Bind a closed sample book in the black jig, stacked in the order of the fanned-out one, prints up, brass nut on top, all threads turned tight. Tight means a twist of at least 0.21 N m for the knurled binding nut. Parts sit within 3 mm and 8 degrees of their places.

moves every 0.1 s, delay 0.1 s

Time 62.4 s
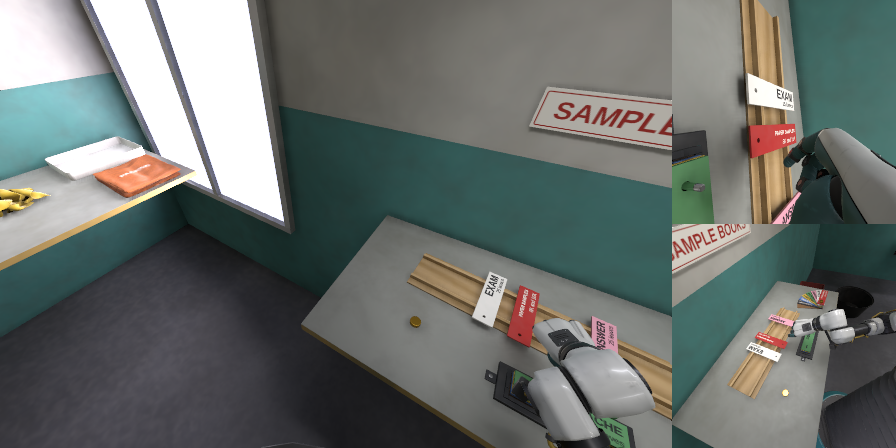C540 R611642311555583505493499600047t515504624i515589626m506544574r490540565l479539559e588620208

R505499518500480501500
R507499517500480500500
R509499516500480500500
R511499515500480501500
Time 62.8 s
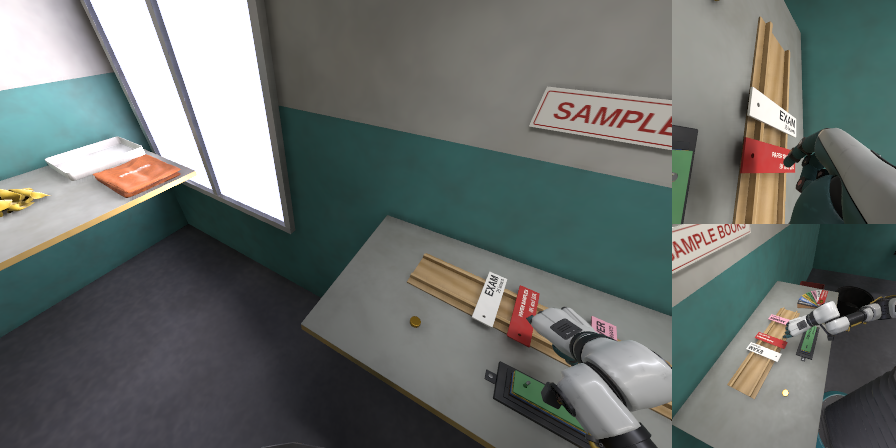C540 R613642318551584519466499594047t515504624i515589626m506544574r490540565l479539559e601608208

R514499514500480501500
R518499512500479501500
R523499508499480501500
R529498503499483501500
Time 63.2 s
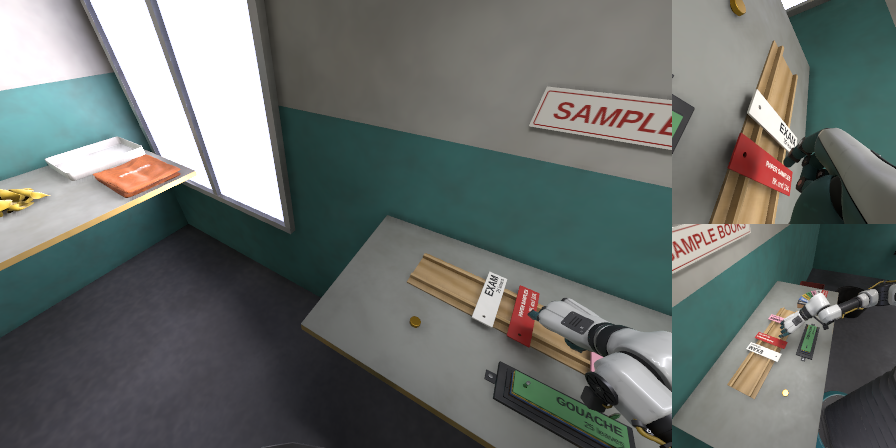C540 R619642324543584533441499581047t515504624i515589626m506544574r490540565l479539559e611594211

R533498499499486501500
R538498492499489501500
R542498486499491501500
R545498483499493501500
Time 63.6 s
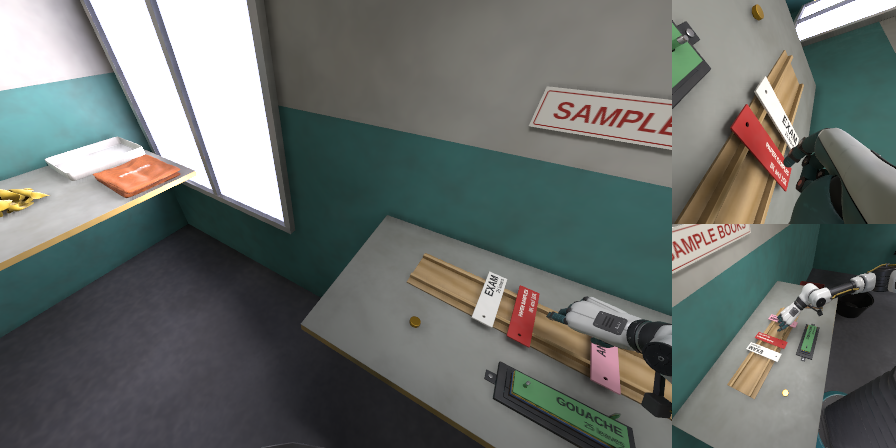C540 R632642324535585540426499567047t515504624i515589626m506544574r490540565l479539559e618580215

R542500483499494501500
R532506486499496501500
R520513490500497501500
R508513495
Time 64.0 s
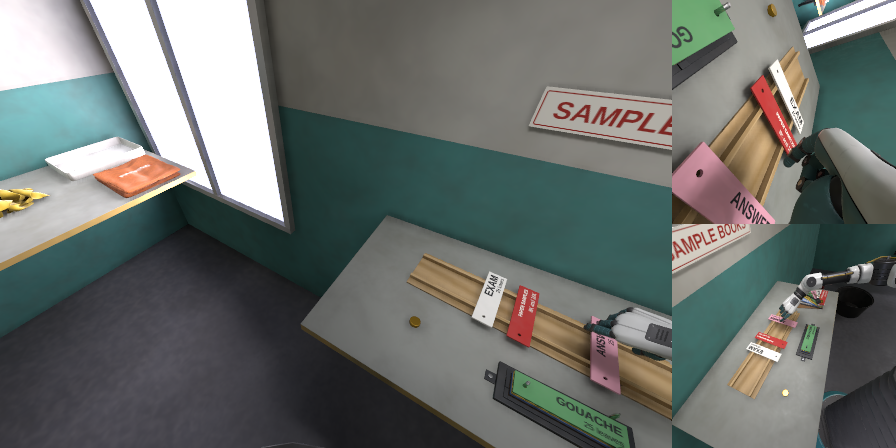C540 R649643318531586542421499561047t515504624i515589626m506544574r490540565l479539559e619576218

R502506498
hold
hold
hold
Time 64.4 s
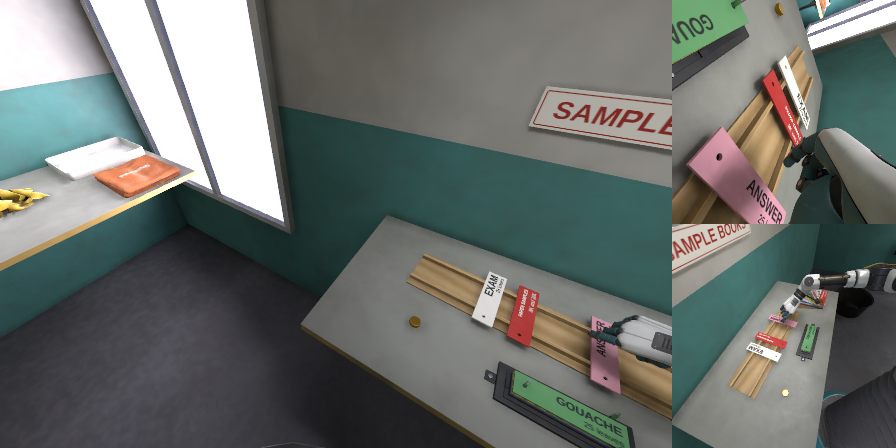C540 R651647317530586542420498560047t515504624i515589626m506544574r490540565l479539559e618581219

hold
hold
R498498499
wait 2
R499500499t500501500
R498511498t500505500i500496500
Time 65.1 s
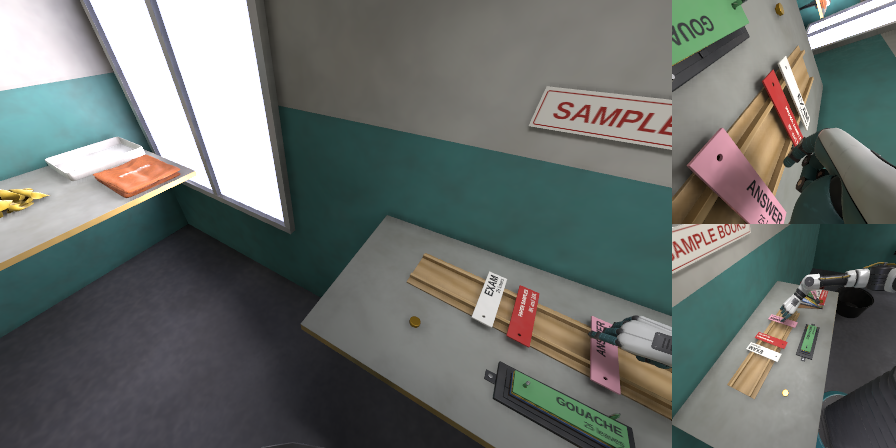C540 R651646316530586542420498560047t515504624i515589626m506544574r490540565l479539559e618581219

R498522497
R498525498t500505500
R498521499499500500500t500504500i500496500
R498511500t500504500i500496500
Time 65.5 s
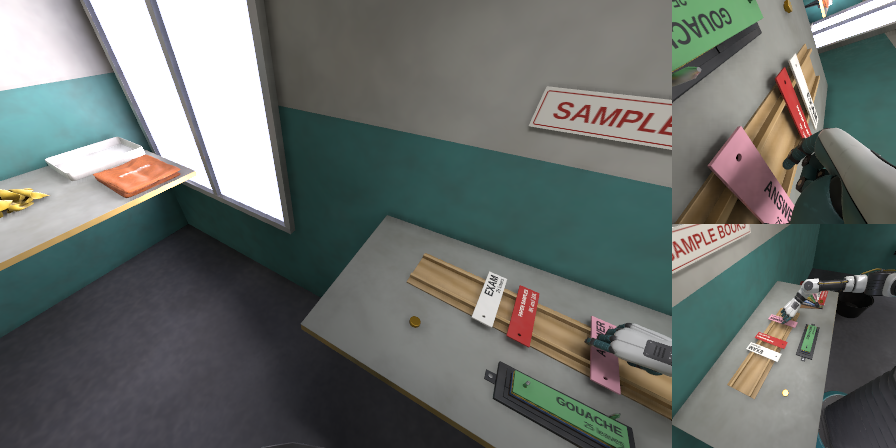C540 R651654316530586542420498560041t515509624i515585626m506544574r490540565l479539559e616587220

Rt500504500i500496500
Rt500503500i500496500
Rt500503500i500495500
Rt500503500i500495500
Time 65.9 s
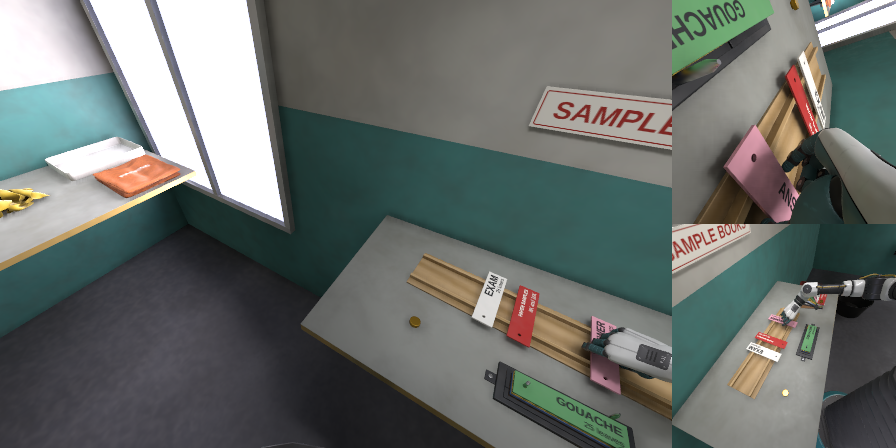C540 R651657316529586542420499560034t515513624i515581626m506544574r490540565l479539559e614591221

Rt500499500i500495500
Rt501500500i500498500
Rt501507499i501493499m500500499r500500499l500500499
Rt501516498i501488498m500500497r500500497l500500497
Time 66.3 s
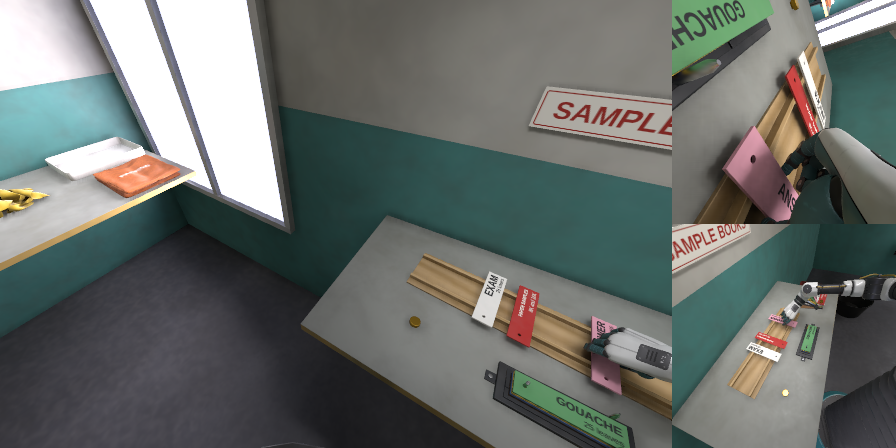C540 R651657316530586542420499560032t515513624i515577626m506544574r490540565l479539559e614590221

Rt501519497i502484496l501500497
Ri501484497m500500497r500500497
Rt501519497i502482496m500500497r500500497l501501497
Rm500500497
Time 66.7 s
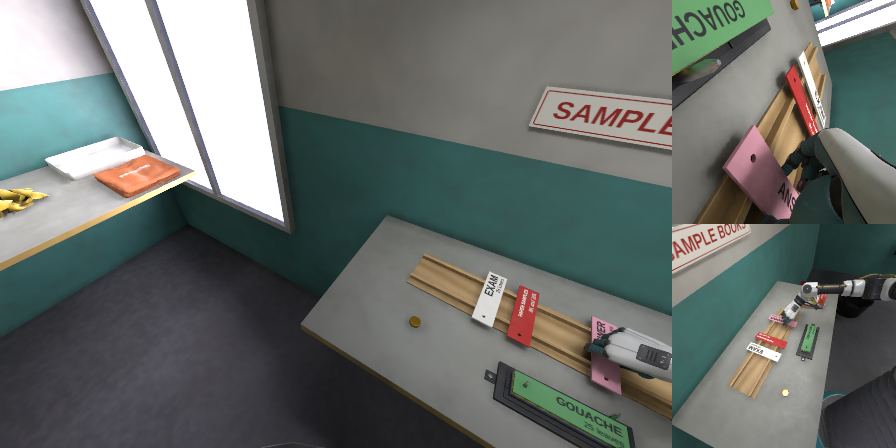C540 R651657316530586541420499560029t515516624i515575625m506544571r490540562l479539556e614590221

R499493500m500500497r500500497
R499484499m500500497r500501497l500500498
R497472500
R493464501500502499500m500500497r500501498l500501498
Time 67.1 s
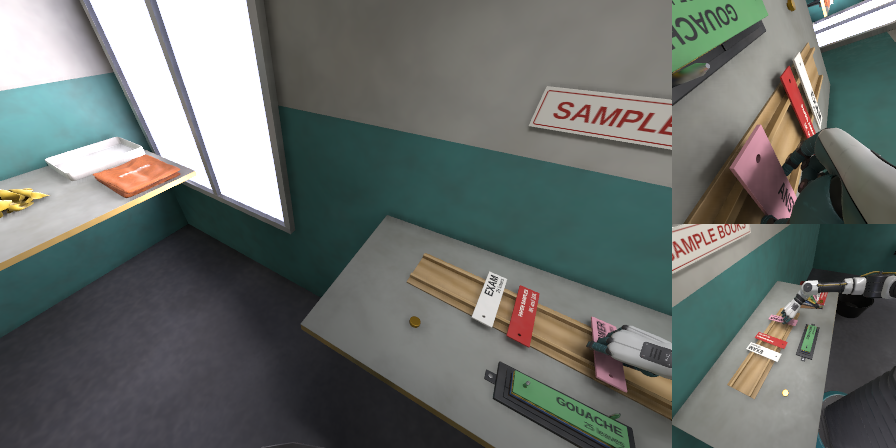C540 R651654316530586542420499560029t515516624i516575625m506544567r490540559l479540553e615588220

R486465505501505499500
R475476509501508499500m500500497r500501499
R467486513500511500500
R464492513500511500500m500501498r499501499l500501499
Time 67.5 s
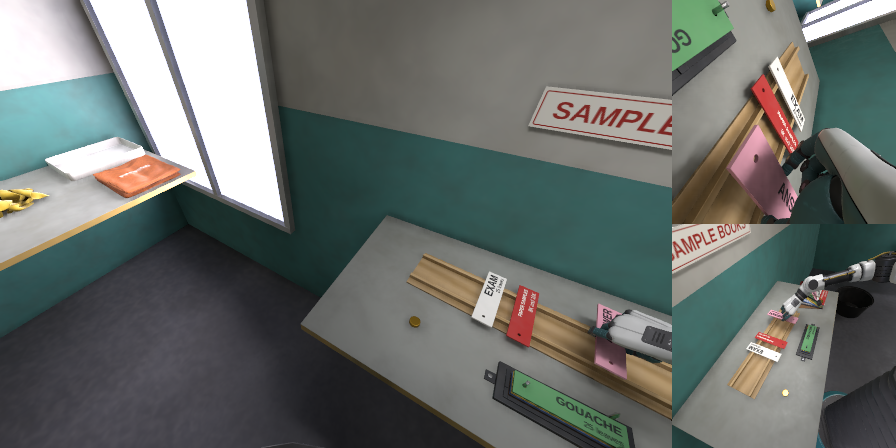C540 R645643318534585539425499566029t515516624i516575625m506544564r490541557l479541552e620572216

R468495512501510500500
R470498510501509500500
R472499510501510500500r500502499
R471498509501511499500
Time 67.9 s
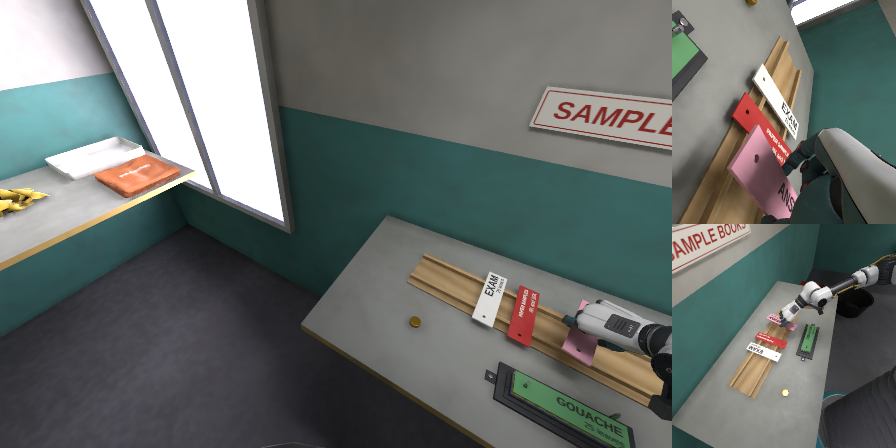C540 R633642322539586534435499576029t515516624i516575625m506545563r490542556l478542551e620573214

R468498507501515499500
R468498504501518499500
R471499499501519499500
R476498494501519498500
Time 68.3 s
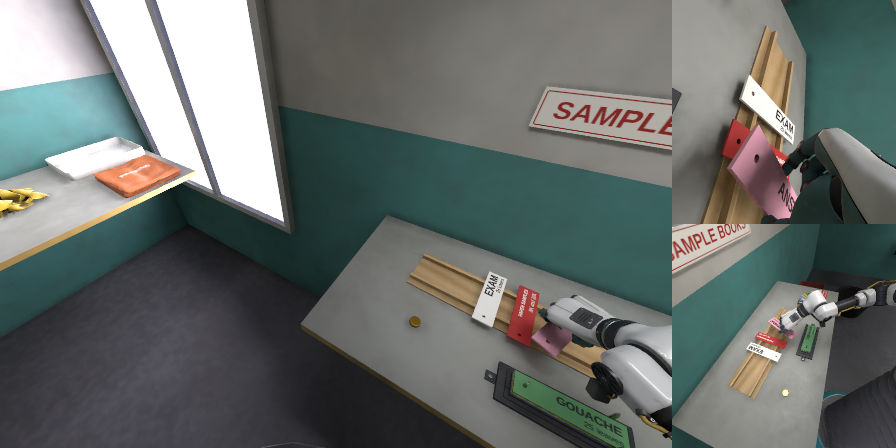C540 R621642324546585526452499588029t515516624i516575625m506545563r490543556l478542551e610596212

R480499490501520498500
R483498488501520499500
R486499485500520499500
R488498483499520499500
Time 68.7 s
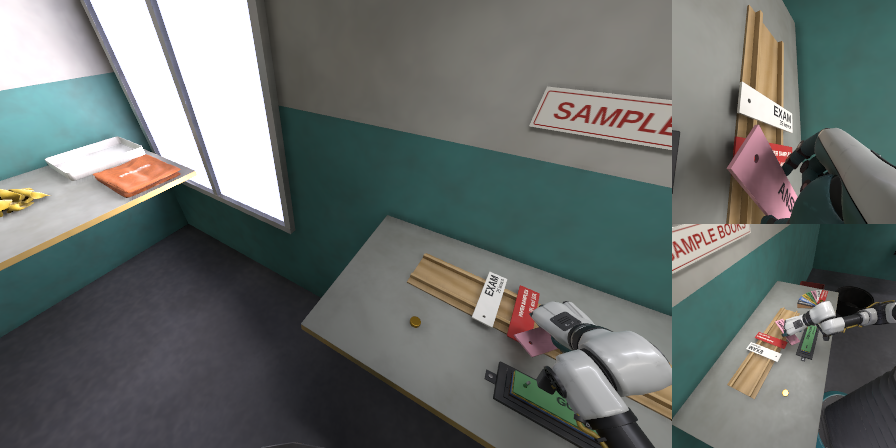C540 R614641320552584514477498597029t515516624i516575625m506545563r490543556l478542551e596614212

R490499481499520499500
R492498479500519499500
R494499478500519499500
R495499477500520499500
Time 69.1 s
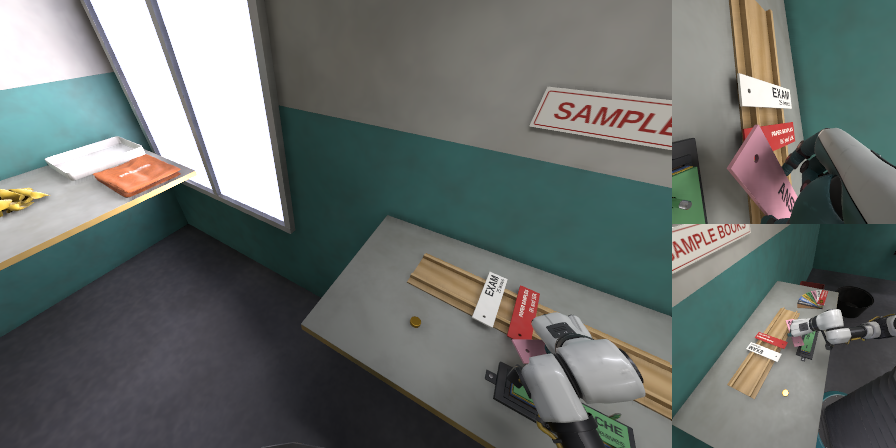C540 R611641311554584499504498600029t515516624i516575625m506545563r490543556l478542551e583624213

R494499478499520499500
R494499478499519499500
R494499478499519499500
R495499478499519499500
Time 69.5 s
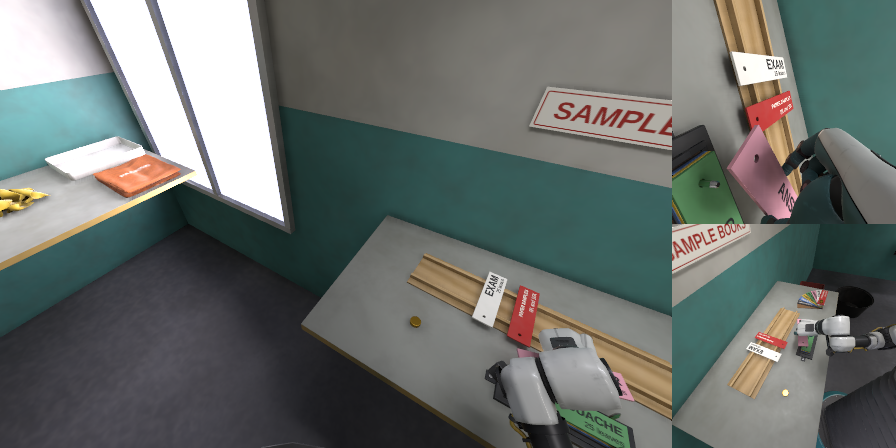C540 R609642302553584484531499595029t515516624i516575625m506545563r490543556l478542551e571630214

R496499480499518499500
R496503484499514499500
R497509489499510499500
R498512493500506499500
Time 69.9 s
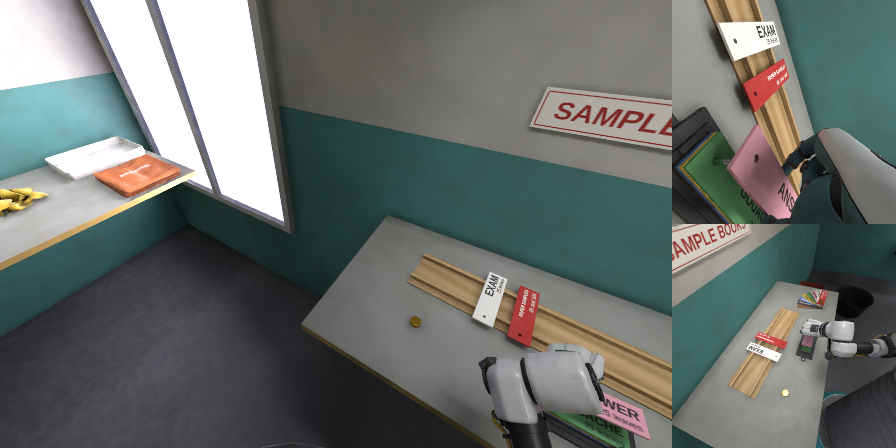C540 R608643293549583472551499586029t515516624i516575625m506545563r490543556l478542551e563633215

R499507498500503500500
hold
hold
hold
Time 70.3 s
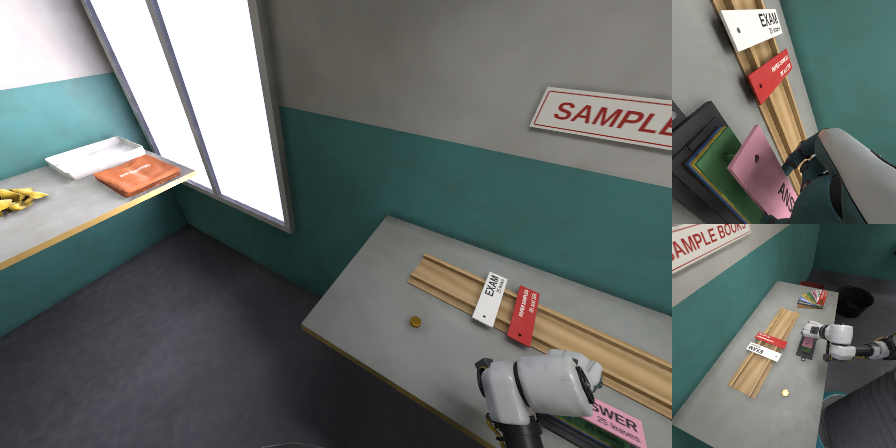C540 R608645292547583470554499584029t515516624i516575625m506545563r490543556l478542551e560634214

hold
hold
hold
R499499501
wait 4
R499500501
R499502501
R498503500
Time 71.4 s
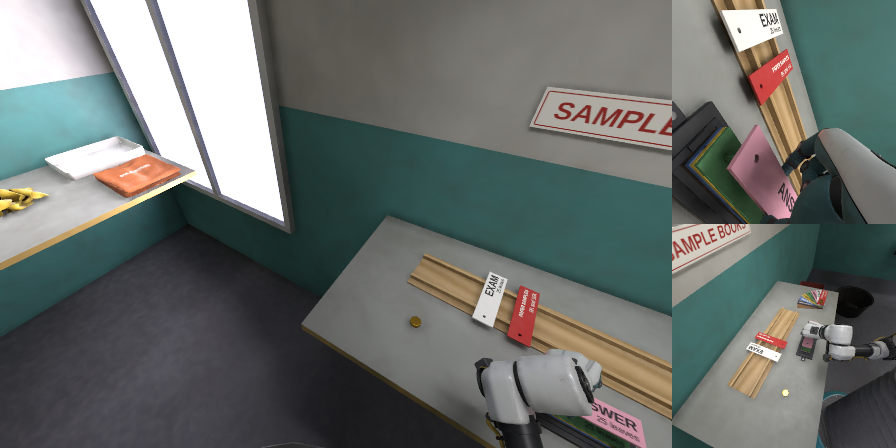C540 R608646293547583470554499584029t515516624i516575625m506545563r490543556l478542551e560634214

R498503500499501499500
R498503500
R499504501500500500500
R499504501
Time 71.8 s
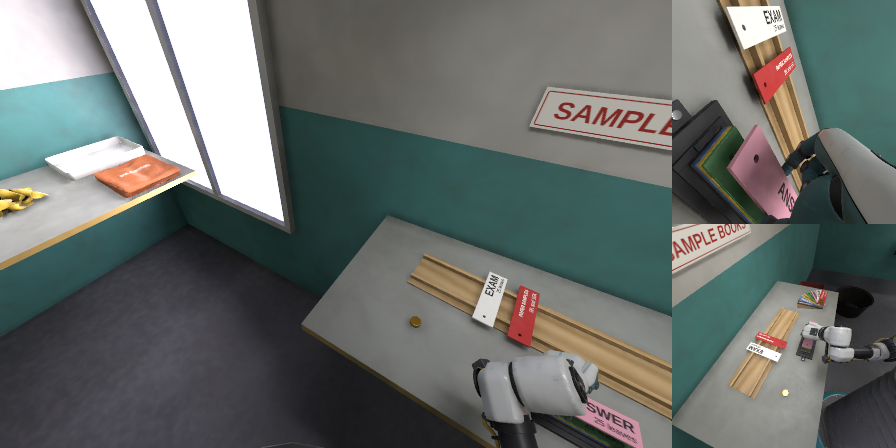C540 R608648292548582469555499584029t515516624i516575625m506545563r490543556l478542551e558634214

R500505501
R499505500
R499504500
R499504501
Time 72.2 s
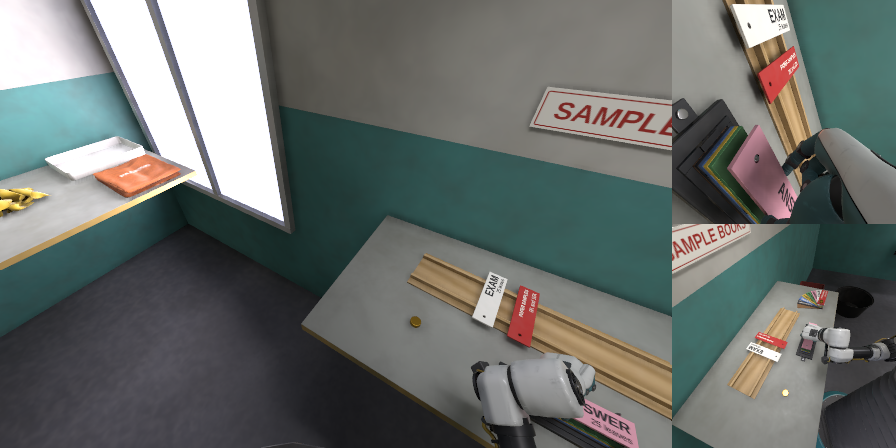C540 R608650292548583470555499584029t515516624i516575625m506545563r490543556l478542551e558634213

R499504501
R499505500
R499504500
R499504501
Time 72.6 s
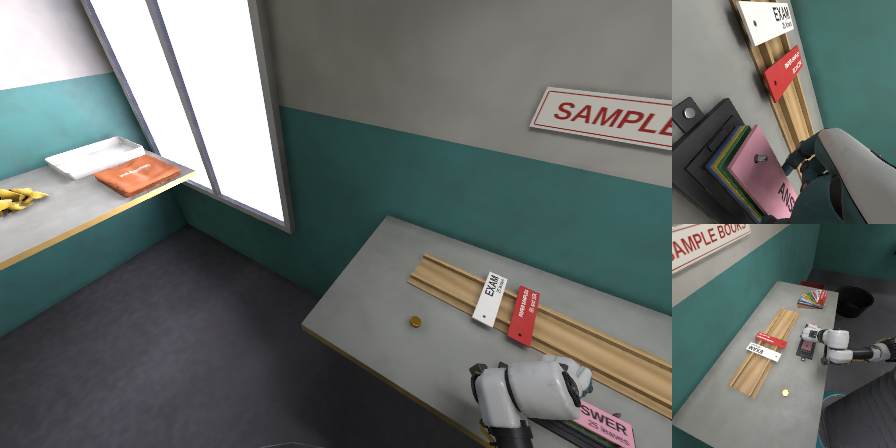C540 R608652292548583470555499584029t515516624i516575625m506545563r490543556l478542551e558634212

R499503501
hold
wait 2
Rt501510499i500490499
Rt500501500i500499500
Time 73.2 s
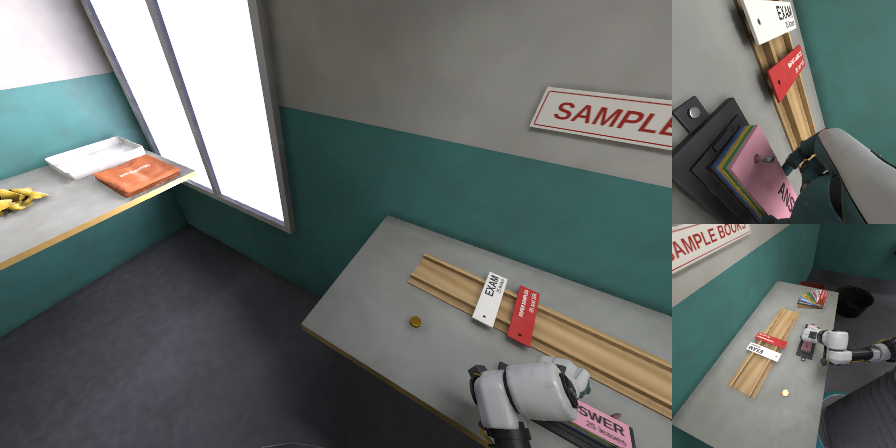C540 R608654293548583470555499584029t515516624i516575625m506545563r490543556l478542551e557634212

Rt500498500i500502500
Rt500496500i501504500
Rt500491500i500509500m500499502r500499502l500499501
Rt500489500i500512500m500499506r500498504l501498503
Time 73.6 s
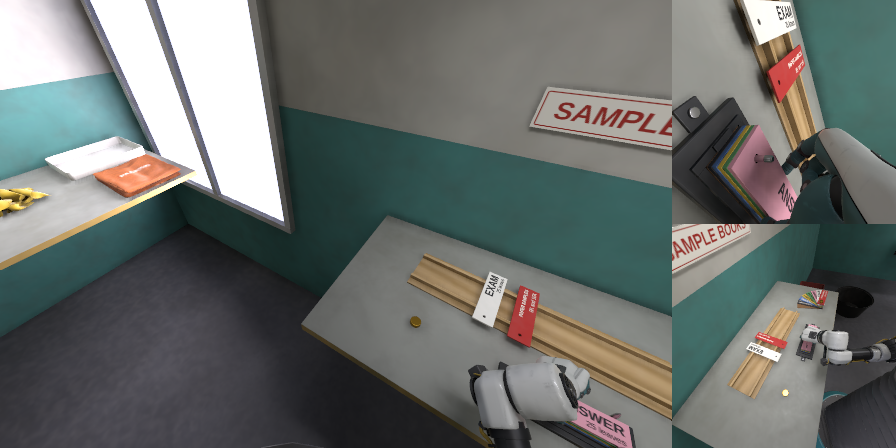C540 R608654293548583470555499584033t515514624i516578625m506545563r490543556l478542551e557634212

Rt500493500i499509500r500496505l501498505
Ri500504500m500500506r500498506
Rm500500506r500500504
Rr500501503l500500502
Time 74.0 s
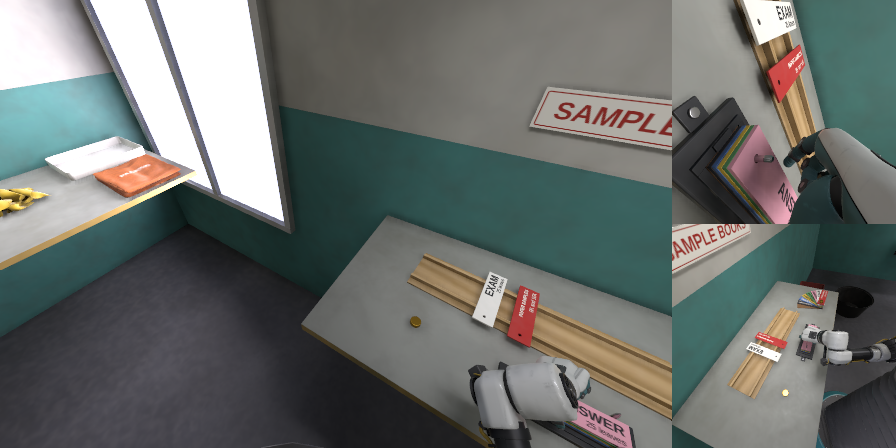C540 R608654293548583470555499584047t515504624i515589626m506544569r490540561l479539555e557634212

R499496500m500500503r500500502
R499489500m500500502r500500502l500500502
R499479502500499500500r500500502l500500502
R498469505500495500500
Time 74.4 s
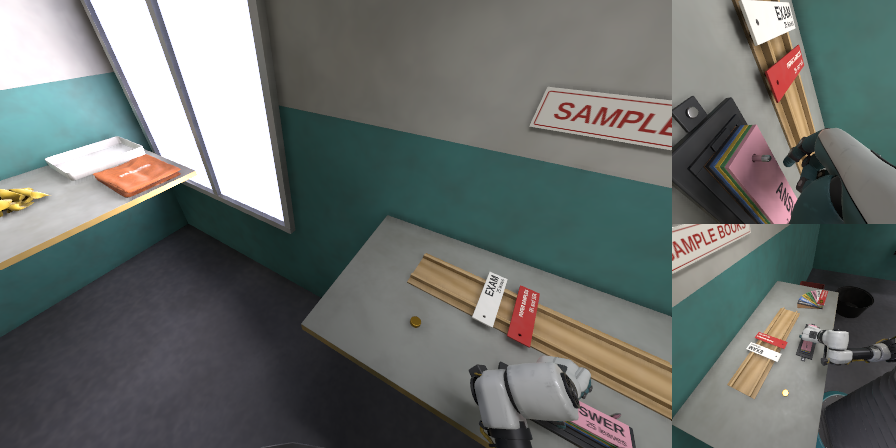C540 R608652292548583470555499584047t515504624i516589626m506544574r490540564l479539558e558634212

R497469510500491500500
R496479514500485500500
R496491518500481500500
R496497520500479500500
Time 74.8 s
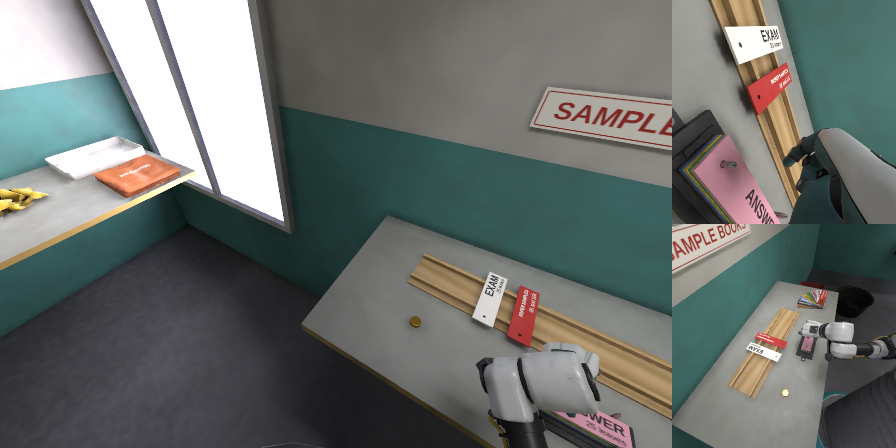C540 R607642296551583476545499589047t515504624i516589626m506544574r490541566l478539559e562634215

R496498520500479501500
R496499520500479501500
R497499520501479501500
R497499519501479501500
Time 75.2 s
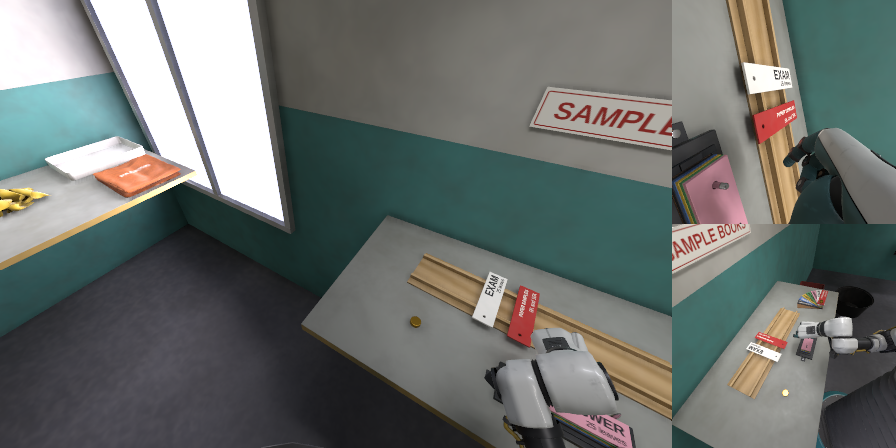C540 R606642304555583491517500599047t515504624i516589626m506544574r490541566l478539559e569631213

R496498520500479501500
R496499521500479501500
R496499523500479501500
R497499524500479501500
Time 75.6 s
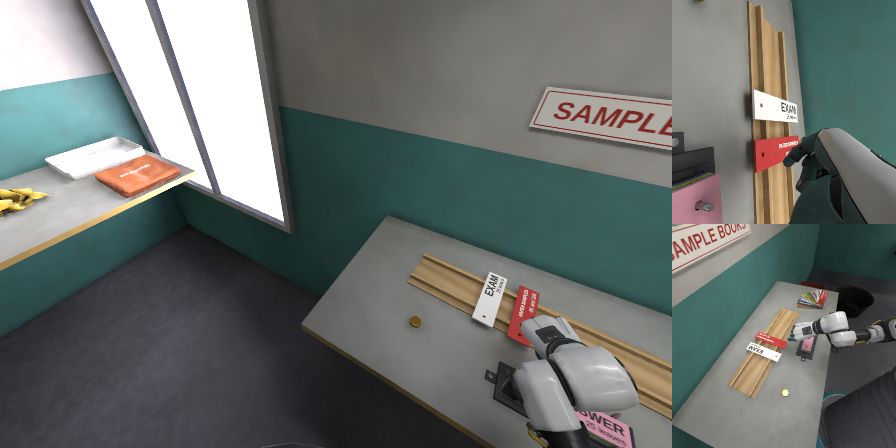C540 R605642313554584507488500599047t515504624i516589626m506544574r490541566l478539559e580626211

R497498526500479501500
R497499527500479501500
R496498530501479501500
R496499532500479501500
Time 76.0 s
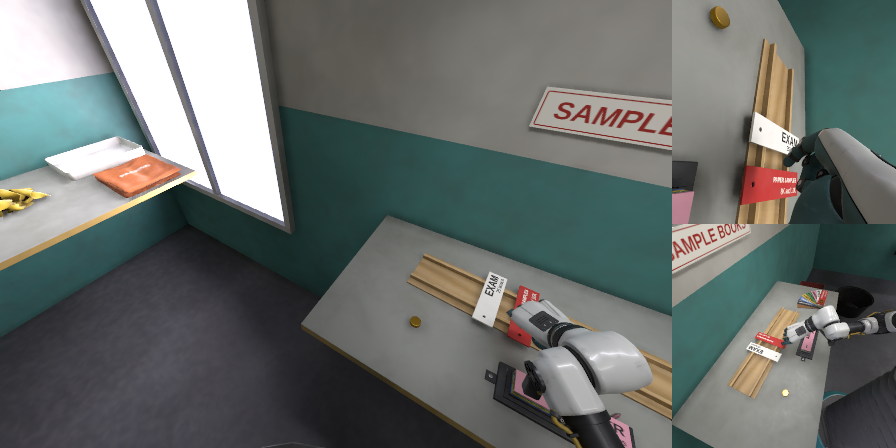C540 R604642323549584522460500592047t515504624i516589626m506544574r490541566l478539559e588621215

R496499537500479501500
R496499541499480501500
R495499544499480501500
R495500542499481501500
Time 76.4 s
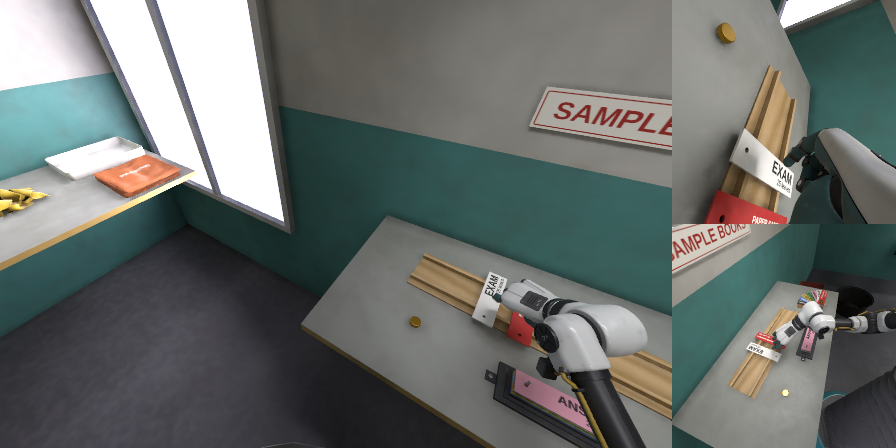C540 R603642338540585534436499577047t515504624i516589626m506544574r490541566l478539559e589621229

R495504535500485501500
R496511523500490501500
R497513512500494500500
R499508503
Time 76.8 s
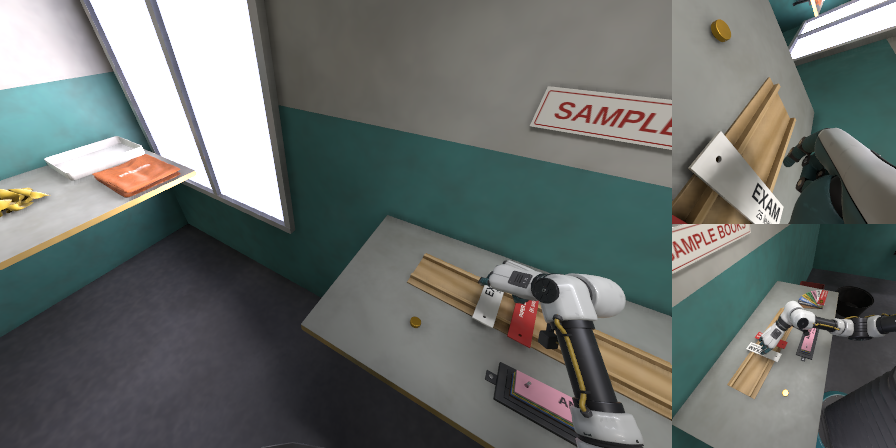C540 R601644352531586541421499562047t515504624i516589626m506544574r490541566l478539559e584621246

R499501500
hold
hold
hold
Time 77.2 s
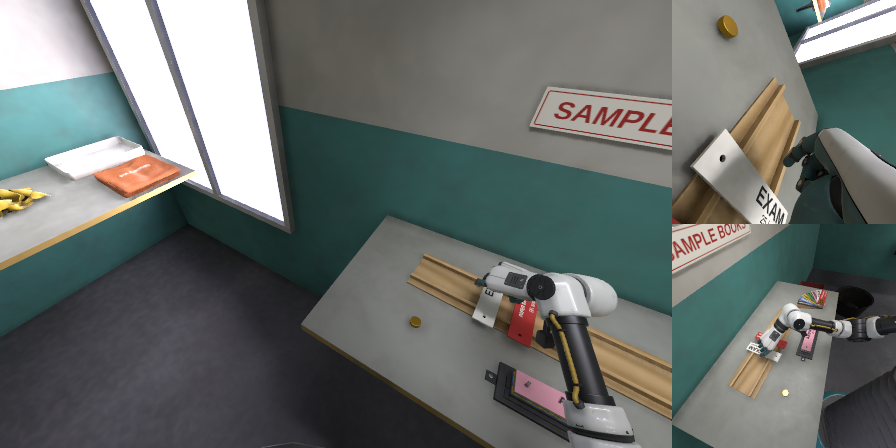C540 R601647353530586542420499560047t515504624i516589626m506544574r490541566l478539559e583621247

hold
R499498499
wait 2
R499510499t500505500i500496500
R499522499
R499527499i499496500
R499520499501500500500t500504500i500496500
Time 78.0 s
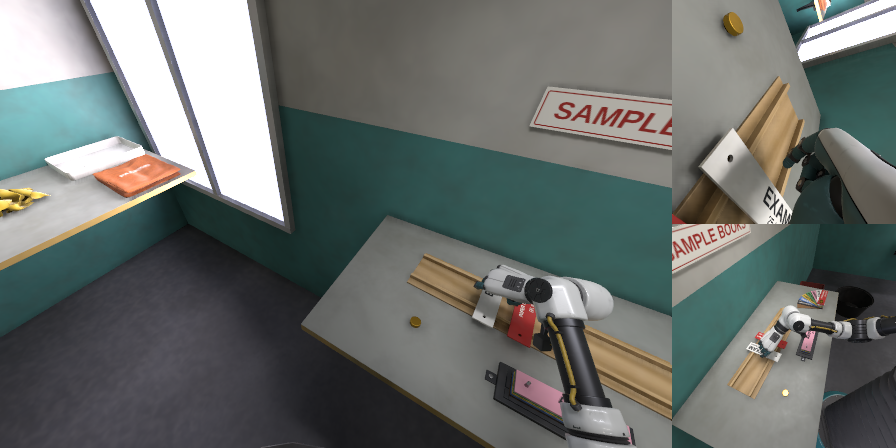C540 R601651353530586542420499560042t515508624i516586626m506544574r490541566l478539559e582622247

R499511499t500504500i500496500
Rt500504500i500496500
Rt500503500i500495500
Rt500503500i500495500
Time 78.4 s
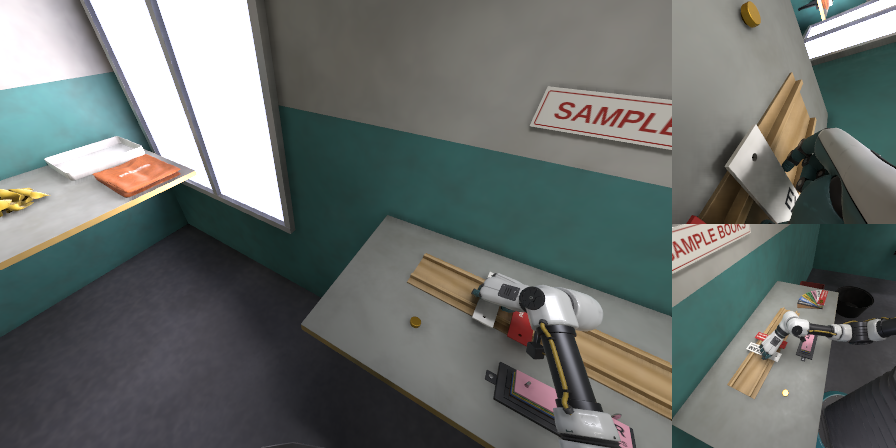C540 R601657353530586542420498560036t515512624i515582626m506544574r490541566l478539559e581623246

Rt500503500i500495500
Rt500504500i500495500
Rt500499500i500499500
Rt501506499i501493499m500500499r500500499
Rt501513498i501487497m500500497r500500497l501500498
Rt501518497i501483496
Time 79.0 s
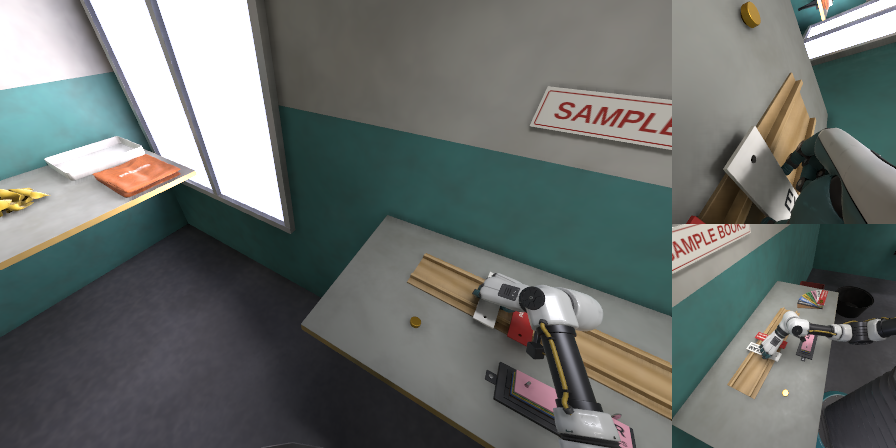C540 R601657353530586542420498560031t515514624i515577626m506544574r490541566l478539559e581623246

Ri501484497m500500497r500500497l501501497
Rt501519497i502483497m500500497r500500497
Rm500500497l500500498
R499493499m500500497r500500497l500500498
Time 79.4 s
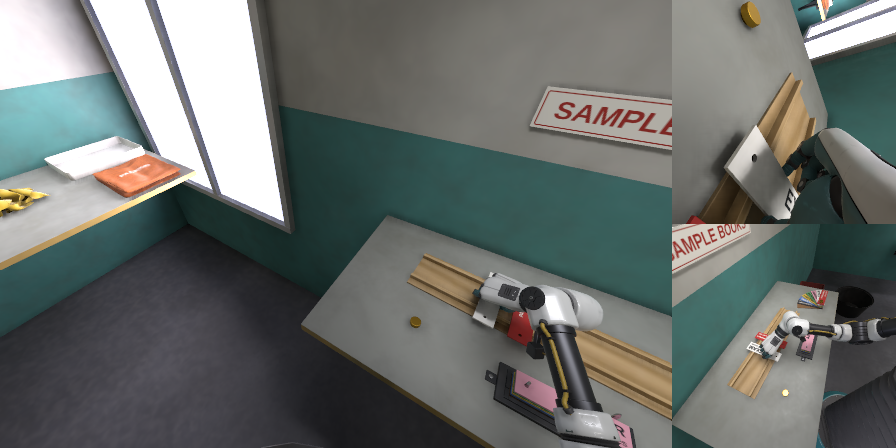C540 R601657353530586542420498560029t515516624i515575625m506544570r490541561l479540556e581623246

R499483499
R499471498500501500500t501518497m500500497r500501497l500501498
R499460494500504500500
R500463487500509500500m500500497r500501498l500501498
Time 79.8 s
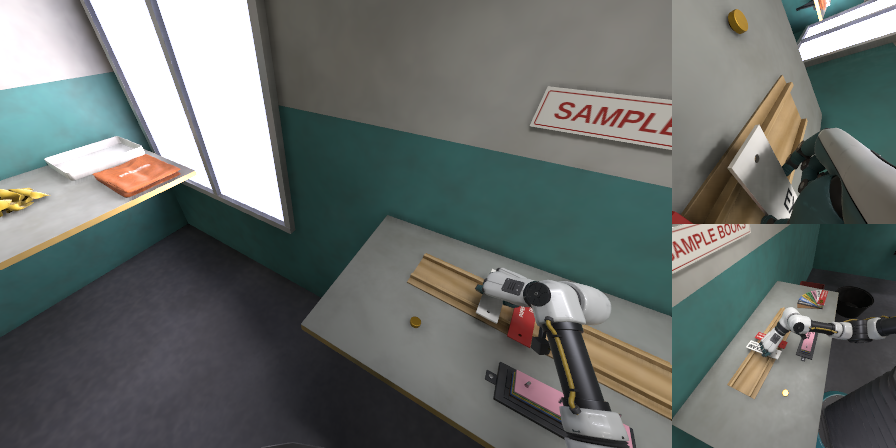C540 R601650353530586542421498561029t515516624i515575625m506544567r490541559l479541553e582622246

R500476479500515500500
R500489473500519499500m500501497r499501498l500501498
R500495471501520499500
R501497471501521499500
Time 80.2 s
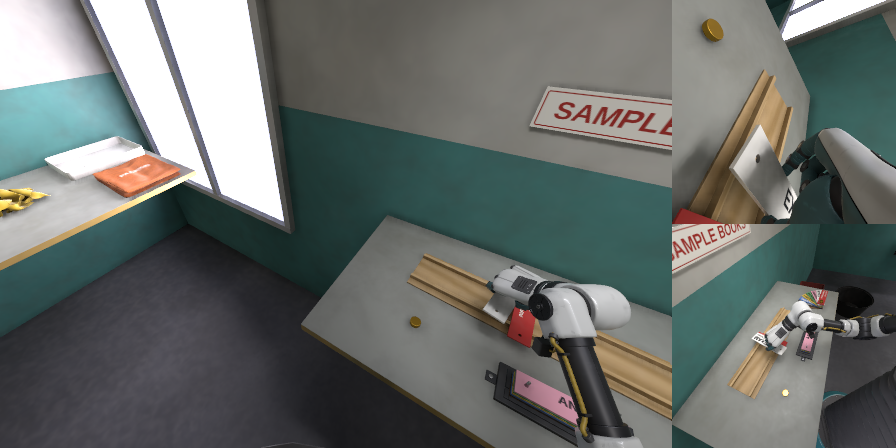C540 R602642344539585535435499576029t515516624i515575625m506545564r490542557l478542551e585622238

R501498472501521499500
R501499473500521499500
R501499472500521499500
R501499472500521499500
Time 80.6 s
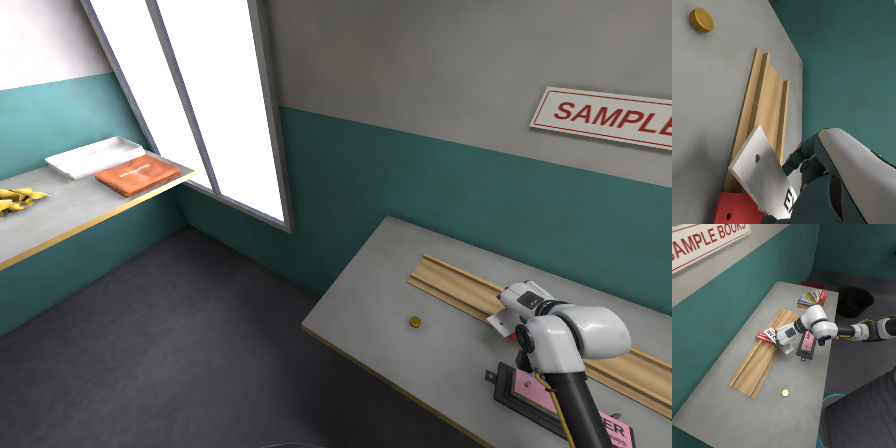C540 R603641333548585523459498591029t515516624i515575625m506545563r490542556l478542551e581626228

R501499472500521499500
R501498473500521498500
R502499472499521498500
R502499473499520499500
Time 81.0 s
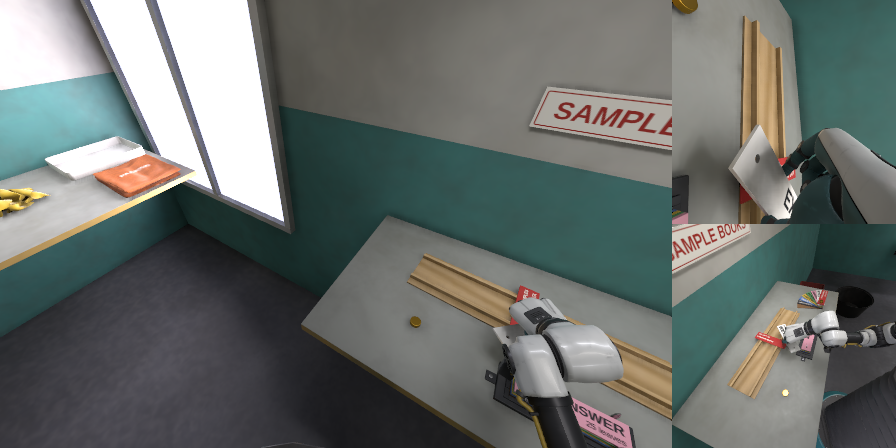C540 R604641321554584509487498599029t515516624i515575625m506545563r490542556l478542551e575629221

R502499473499520499500
R502499473500521499500
R502499473499521498500
R503498473499521498500
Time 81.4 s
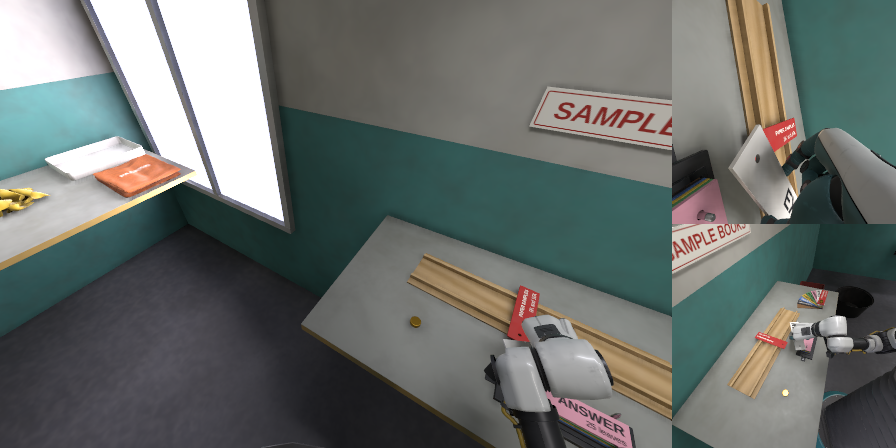C540 R606641309554584493515498599029t515516624i515575625m506545563r490542556l478542551e568632218

R503498473499521499500
R503499474499520499500
R502500476499518499500
R501504480499515499500
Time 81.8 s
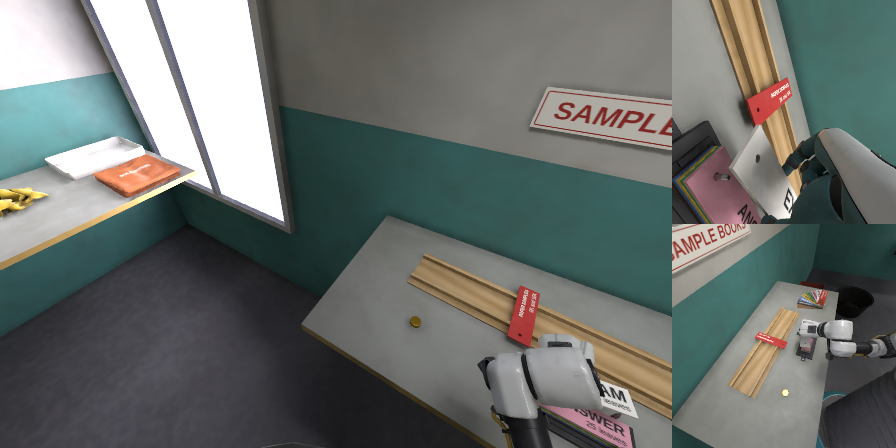C540 R607641298551583477542499591029t515516624i515575625m506545563r490542556l478542551e563633216

R501510486499511499500
R501511492499507499500
R500506498
R499501500
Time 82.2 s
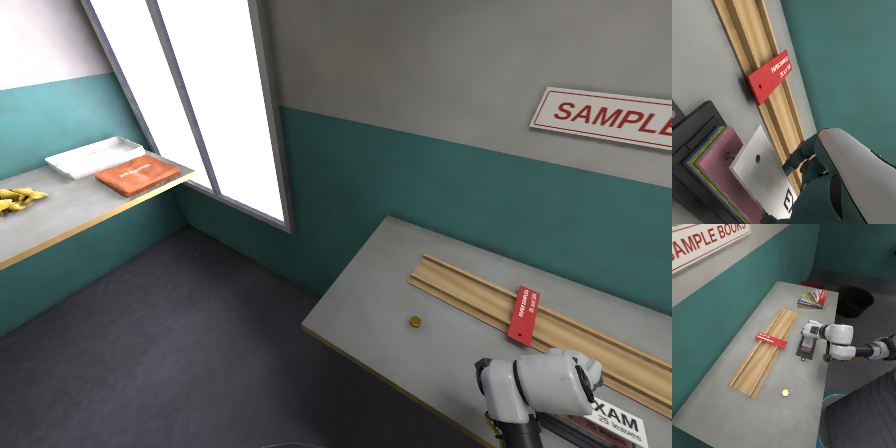C540 R608645292549582470554499584029t515516624i515575625m506545563r490542556l478542551e560634214

hold
hold
hold
hold
R498499501
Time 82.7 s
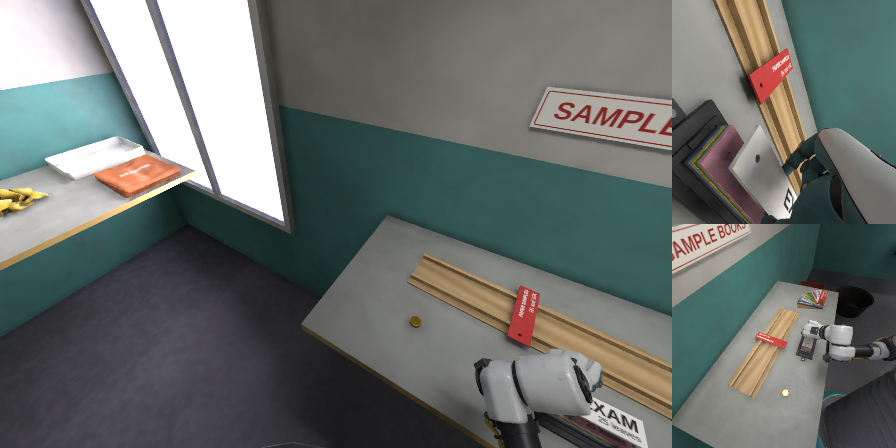C540 R608645292549582469554499584029t515516624i515575625m506545563r490542556l478542551e559634214

hold
R499499502
hold
hold
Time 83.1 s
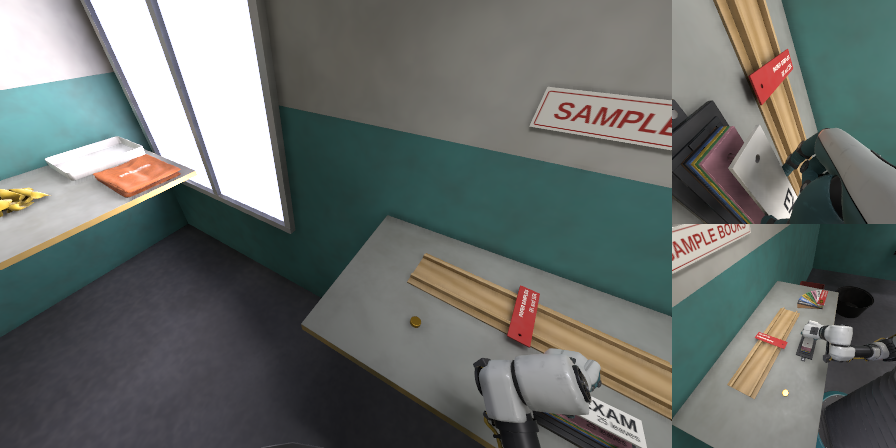C540 R608645293549582469554499584029t515516624i515575625m506545563r490542556l478542551e559634215

hold
R499499500
R499501500
R499502500
R498503500
R498503500501501500500
